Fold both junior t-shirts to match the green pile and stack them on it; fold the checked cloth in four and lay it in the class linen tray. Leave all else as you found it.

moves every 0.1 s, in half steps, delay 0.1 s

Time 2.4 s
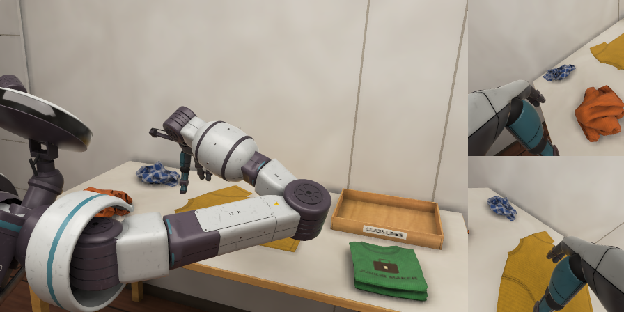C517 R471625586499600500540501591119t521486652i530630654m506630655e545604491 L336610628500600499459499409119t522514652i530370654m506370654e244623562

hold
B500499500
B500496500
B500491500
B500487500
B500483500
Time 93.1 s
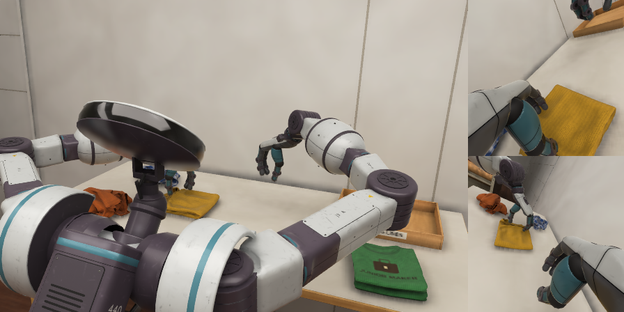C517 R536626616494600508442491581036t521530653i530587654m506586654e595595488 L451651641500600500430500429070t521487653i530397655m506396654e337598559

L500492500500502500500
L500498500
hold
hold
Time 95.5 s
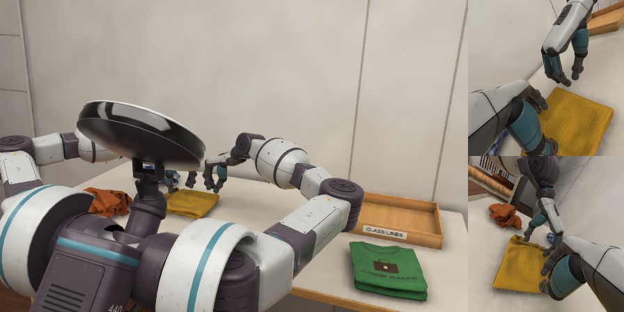C517 R484647631485598514427479565010t522543653i530574655m506574655e572609512 L453650640500600500428500430070t521487653i530397655m506396654e338598560

R471552507504494505500 L504514499
R475552508504496505500 L504514499
R481540506503498503500 L504510499
R488528503503498501500 L502508499
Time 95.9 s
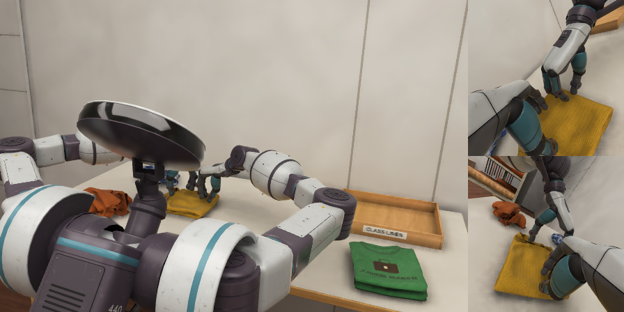C517 R478658633481597516425475562011t522542653i530574655m506575655e569617514 L453653640500600500428500430070t521487653i530397655m506396654e338599560

R494512500
hold
R500500500
hold
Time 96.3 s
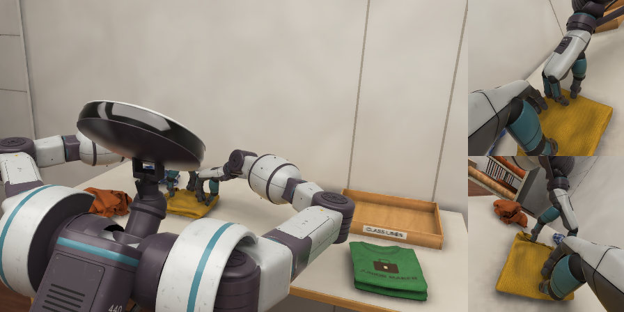C517 R477660633481597517425475561011t522542653i530574655m506575655e568619515 L453653640500600500428500431070t521487653i530397655m506396654e338599560

hold
hold
R500504500
R500512500
R500518500
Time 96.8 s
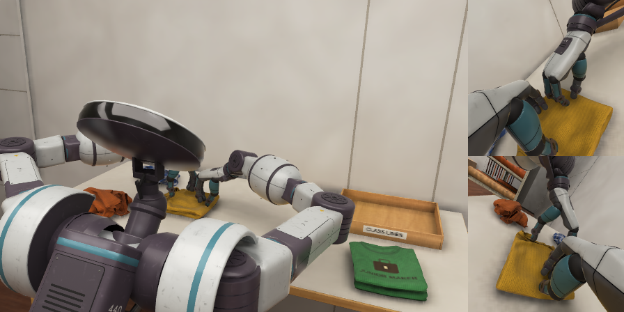C517 R477661633481597517425475561011t522542653i530574655m506575655e568620515 L453653640500600500428500430070t521487653i530397655m506396654e338599560

R500518500
R500516500
R500512500t500499500
R500510500
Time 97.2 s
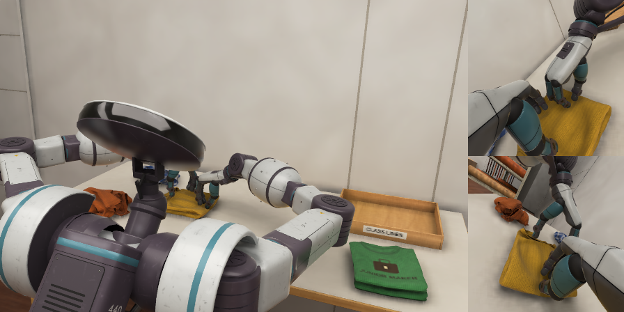C517 R477664633481597517425474561010t522543653i530574655m506575655e568622514 L453653640500600500428500431070t521487653i530397655m506396654e338599560

R500508500t499497500
hold
R498506501
Rt500496501
hold
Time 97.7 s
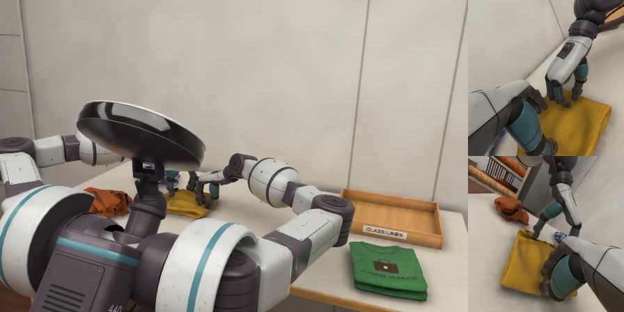C517 R477664633481597517425475561011t521543653i530574655m506575655e568622514 L453653640500600500428500430070t521487653i530397655m506396654e338599560

hold
L502506499
Rm500499500 L502512499
Rt500496501 L503520501
L503524501
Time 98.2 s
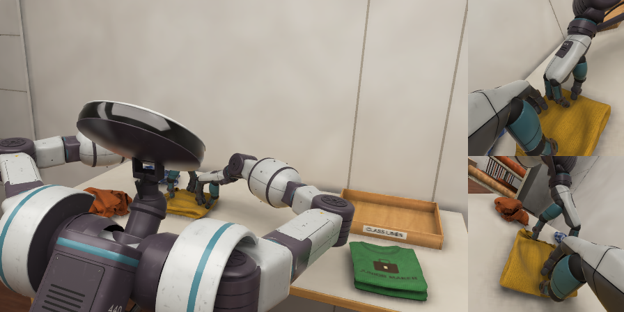C517 R477664633481597517425475561011t521542653i530574655m506574654e568622514 L454655640500600500428500431070t521487653i530397655m506396654e338599560

R500508500 L503524501498500501500e503498501
Rm500501500 L501522502e503498501
L495514504
Rt500496502 L489512504
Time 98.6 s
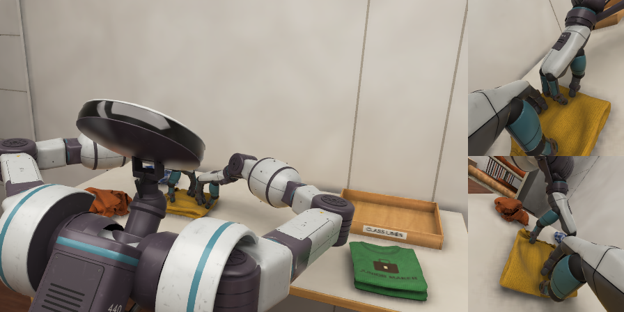C517 R477664633481597517425475561011t521542653i530574655m506574654e568621514 L454660640500600499428499431070t521487653i530397655m506396654e339600561

L478506509
L471504514
L467504515m500501500
R501508502t501495501 L468506513
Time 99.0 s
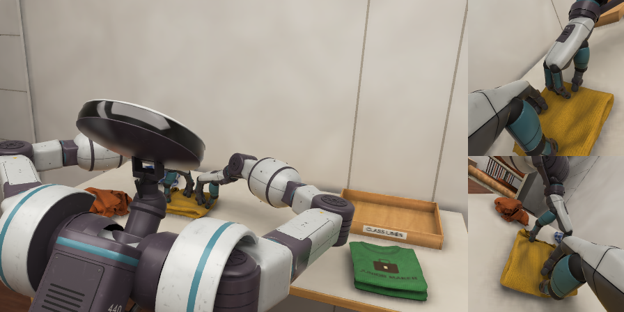C517 R477664633481597517425475561011t521543654i530574655m506575654e568621514 L449661642500600500428500431070t521487653i530397655m506396654e337601559

L470504512
Rt501494501 L473502513
L473502513t500501500
Rt500494500 L473502513
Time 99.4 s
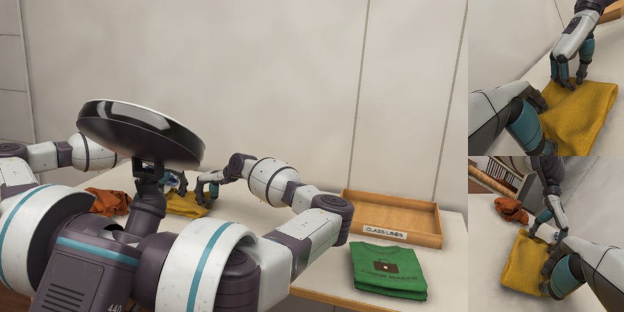C517 R477663633481597517425475561011t522542654i530574655m506575654e568621514 L443661644500600500428500431070t521487653i530396655m506397654e334602557

R500506500 L472502511e488498492
L472504511i499501500e488498492
L472502511500500500500e488500492
R502508499t500496501i500499500 L470502512e487500490
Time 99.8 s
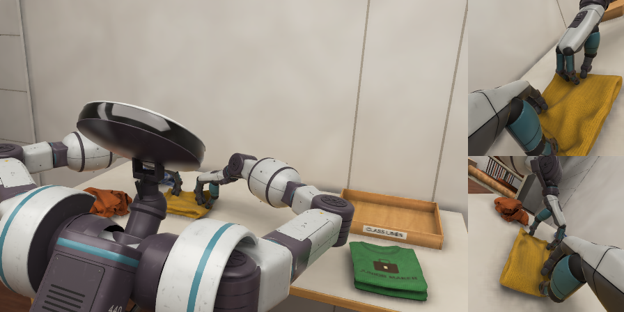C517 R477664633481597517425475561012t521541653i530574655m506575654e568622515 L437662646500600500428500431070t521487653i530396655m506397654e331603556

Rt500502500i500497499m500499500 L471500514
R500506500t501506499i500495499m500497499 L470502512
Rt501507498i500495498 L468504513
R500506500t500504499i500497499 L469500515
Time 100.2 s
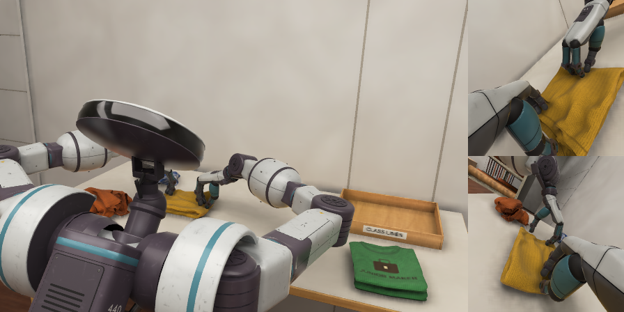C517 R477664633481597517425475561006t522545652i530570654m506573654e568622514 L430662649500600500428500431070t521488653i529397655m506397654e329603554

Rt500501500 L475498512
R500504500t500498501i500501501 L480498508
Rt500497501i500502501 L485498506500502500500
Rt500496501 L490494506
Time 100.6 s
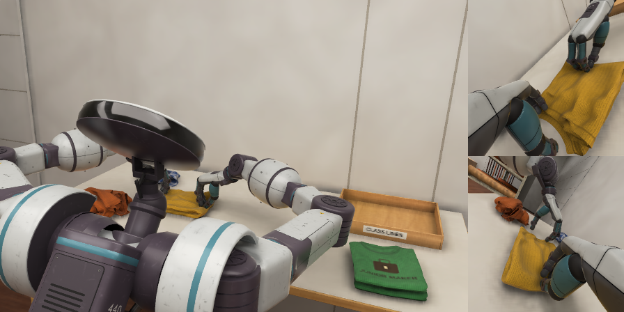C517 R477664633481597517425475561002t522548651i530569653m506572654e568622514 L425661651500600500428500431070t521488653i529397655m506397654e327604552

R500506500 L491486506500504500500
R500506500t500496501 L493478503500508500500
Rt500495502m500500501 L494472502500510500500
Ri500501501 L497468503500512500500
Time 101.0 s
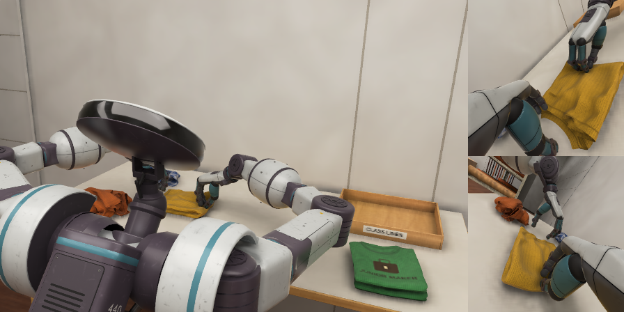C517 R477664633481597517425475561003t522548651i530570654m506572654e568622514 L423658652500600500425500434070t521488653i529397655m506397654e327604552

Rm500501501 L497470503500510500500e507490506
Rm499500500 L499474503500510500500e506484504
Rt500496501i500499500m500499500 L500480500500508500500e503490501
L500484500
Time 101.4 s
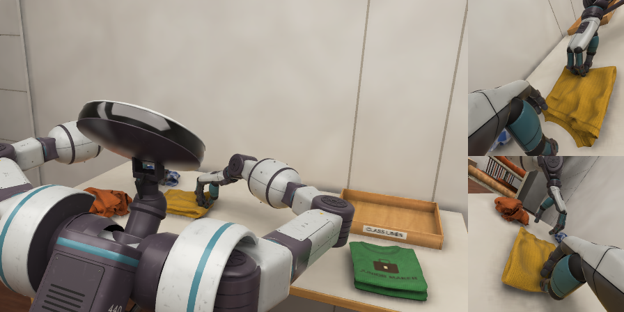C517 R477664633481597517425475561004t522547652i530571655m505572654e568622514 L422651652500600500420500441070t521488653i529397655m506397654e327602552

L498494501498502501500
L501498502
hold
hold
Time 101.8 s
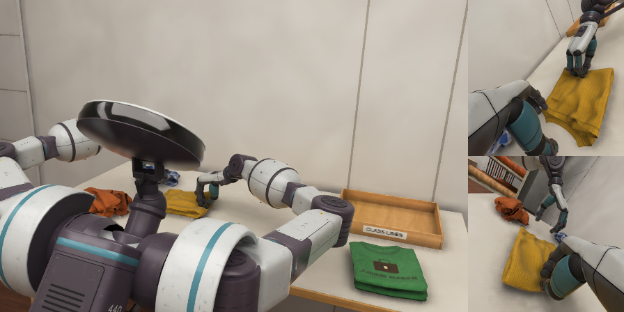C517 R477664633481597517425475561003t522547652i530570655m506571654e568622514 L422650652500600499419500442070t521488653i529397655m506397654e328601553

hold
hold
L499502503
hold
L501502502
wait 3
R504500499t500495501i500501500m500501500 L506500498500504500500t500497500i500503500m500503500
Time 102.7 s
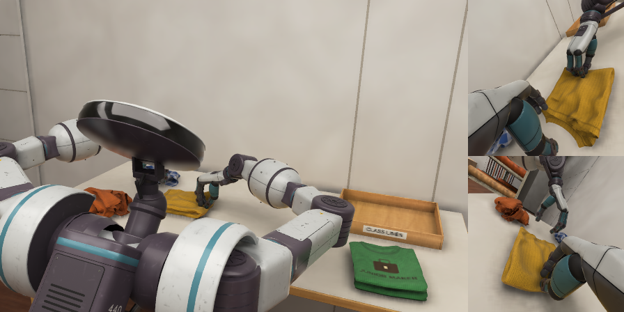C517 R477664633481597517425475561003t522547652i530570655m506571654e568622514 L422650652500600499419500442070t521488653i529397655m506397654e328601553

R507492497t500490501i500507500m500507500 L514498497500508500500t500493500i500507500m500507500
R513482495t500486501i500513500m500512500 L521494494500512500500t500490500i500510500m500510500
R517472493498500501500t500487501i500514500m500513500 L527490491500516500500t500489500i500511500m500511500
R522464491497502499500t500490501 L534488488500520500500t500490500i500505500m500505500
